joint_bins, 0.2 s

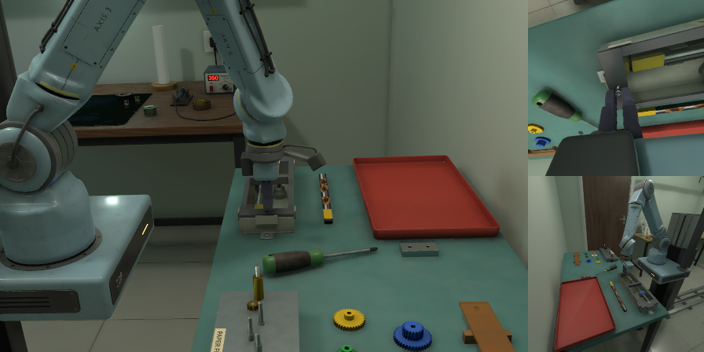R joints 2 31 22 130 -36 26 -142, 427 104 60, 0 0 -100, 1 100 0, 8. Torso joints 449. Base. Camera 481 -853 498, -6 93 -37, 100 4 -5

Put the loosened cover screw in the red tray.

128 127 128 128 129 129 128 0 128 128 128 128
